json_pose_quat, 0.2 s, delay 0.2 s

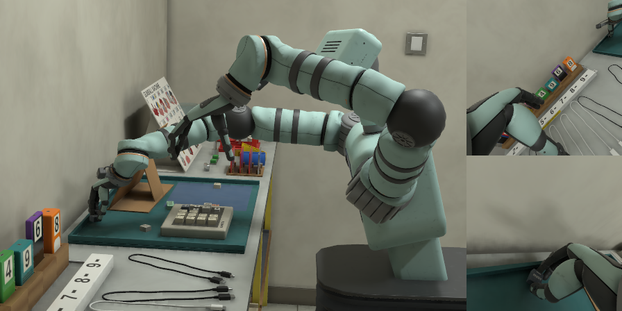R 764 -154 34, 16 14 -98, 66 -75 0, 16, tips 13 24 104, 17 54 105, 3 52 105. L 439 350 316, 0 0 -100, -100 0 0, 81, tips 13 10 103, 18 -89 104, 3 -90 105. Base. Camera 278 1694 616, 8 -97 -22, -100 -9 3
{"right": {"position": [0.764, -0.154, 0.034], "rotation": [0.037, -0.930, -0.351, -0.097], "gripper": 0.016, "thumb": [0.013, 0.024, 0.104], "index": [0.017, 0.054, 0.105], "middle": [0.003, 0.052, 0.105]}, "left": {"position": [0.439, 0.350, 0.316], "rotation": [0.002, 0.708, -0.707, 0.000], "gripper": 0.081, "thumb": [0.013, 0.010, 0.103], "index": [0.018, -0.089, 0.104], "middle": [0.003, -0.090, 0.105]}, "base": [0.000, 0.000, 0.000]}

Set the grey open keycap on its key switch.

{"right": {"position": [0.738, -0.153, 0.069], "rotation": [0.025, -0.963, -0.247, -0.100], "gripper": 0.000, "thumb": [0.013, 0.032, 0.102], "index": [0.018, 0.047, 0.104], "middle": [0.003, 0.050, 0.105]}}
